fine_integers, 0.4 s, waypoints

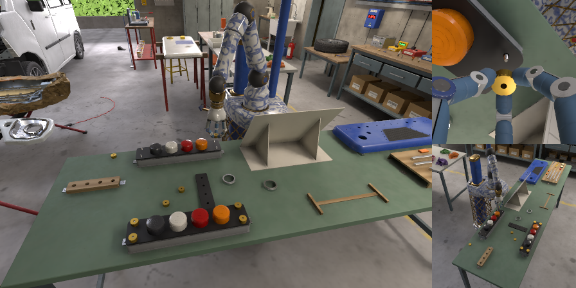R 284 -277 100, 0 -1 -100, -26 97 -1, 19, tips 0 -17 147, 16 9 147, -15 8 146. Base. Camera 1220 -479 700, -81 17 -57, 20 98 1
28351,-27687,10016,-4122,31142,-177,1885,0,-1747,14676,1557,884,14682,-1465,841,14643,0,0,0

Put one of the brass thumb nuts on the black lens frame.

27369,-28486,8406,-4123,31147,-196,431,0,-793,14264,515,133,14159,-469,155,14140,1,7,0
